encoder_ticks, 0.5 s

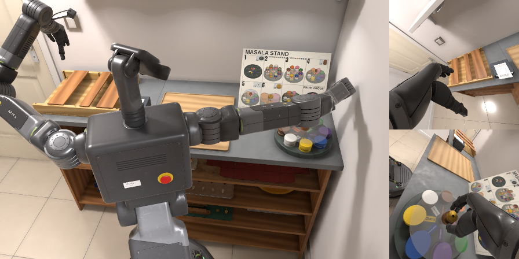R joints 85 93 -105 42 142 -87 -108, 233 -712 108, 0 0 -100, 66 75 0, 37, tips 15 20 124, 24 72 125, 6 73 125, -10 40 66, -21 39 60. L joints 111 45 -65 90 79 -102 41, 493 242 466, 0 0 -100, -100 2 0, 96, tips 15 12 123, 21 -106 124, 4 -106 125, -13 -107 122, -28 -104 102. Torso joints 342. Base. Camera -759 -54 1053, 74 -12 -66, -20 -98 -5
3011,3107,859,2521,3665,1060,822,37,15,20,124,24,72,125,6,73,125,-10,40,66,-21,39,60,3316,2560,1307,3074,2944,884,2510,96,15,12,123,21,-106,124,4,-106,125,-13,-107,122,-28,-104,102,342,0,0,2048

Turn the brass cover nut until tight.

3009,3106,857,2520,3667,1061,821,27,15,25,124,24,68,125,6,68,125,-10,40,66,-21,39,59,3316,2560,1307,3074,2944,884,2510,96,15,12,123,21,-106,124,4,-106,125,-13,-107,122,-28,-104,102,342,0,0,2048
